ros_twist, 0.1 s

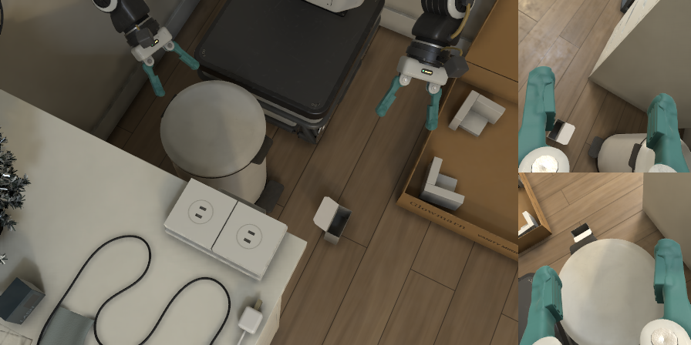R 440 -41 603, 27 75 -60, 95 -33 1, 72. L 379 386 712, 81 11 -57, 26 -95 18, 72. Camera 849 380 1546, -30 -18 -93, -46 89 -2

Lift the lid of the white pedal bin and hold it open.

right_twist: {linear: {x: 0.024, y: 0.117, z: -0.024}, angular: {x: -0.65, y: -0.09, z: 0.26}}
right_gripper: {position: 0.072}
left_twist: {linear: {x: -0.009, y: -0.001, z: -0.219}, angular: {x: -0.19, y: 0.12, z: -0.08}}
left_gripper: {position: 0.072}
